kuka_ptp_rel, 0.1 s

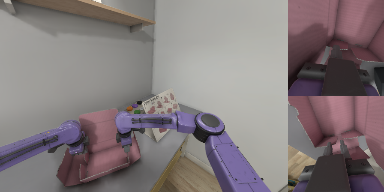R joints 105 24 80 93 -51 -99 7, 518 -39 899, 12 1 -99, 99 2 12, 28. L joints 115 43 64 99 -62 -83 -9, 571 187 887, 27 1 -96, -96 -5 -27, 0. Torso joints 640. Base. Camera 137 -27 1389, 87 -26 -42, -29 -96 0

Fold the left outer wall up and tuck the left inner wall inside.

R: PTP_REL {A1 -0.79, A2 -1.09, A3 0.17, A4 -2.79, A5 1.64, A6 -1.04, A7 -1.32}
R: GRIP(28.9)
